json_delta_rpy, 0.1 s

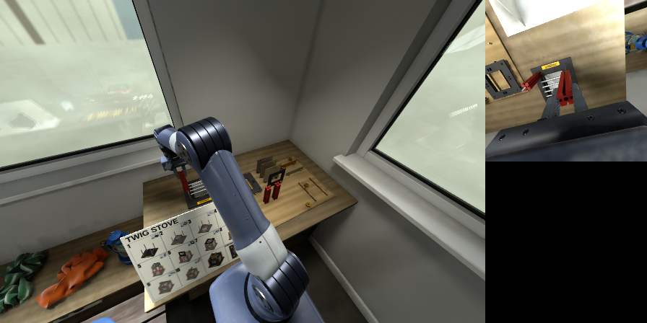R 602 159 240, 0 0 -100, 1 100 0, 24. Base. Camera 16 119 813, 66 -31 -69, -43 -90 0

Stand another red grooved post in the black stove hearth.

{"arm": {"position": {"x": -0.4, "y": 0.0, "z": -17.1}, "grip": 0.02}}
